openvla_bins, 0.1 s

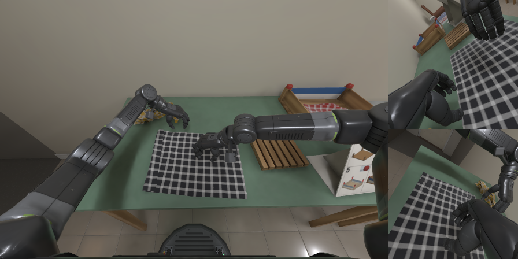R 48 114 589, -1 69 72, -93 -27 24, 40, tips 15 19 124, 21 75 125, 4 75 126, -13 75 122, -28 77 110. L -79 -16 723, 7 66 75, -99 11 0, 41, tips 15 -19 125, 21 -75 125, 4 -75 126, -13 -75 122, -28 -77 109. Base. Head 0 48. Camera 623, 0 -67 -74

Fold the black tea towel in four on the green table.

119 138 124 130 122 122 108 128 128 128 128 128 128 128 128 128 128 128 128 128 128 128 138 131 130 128 129 132 109 128 128 128 128 128 128 128 128 128 128 128 128 128 128 128 128 128 128 128 128
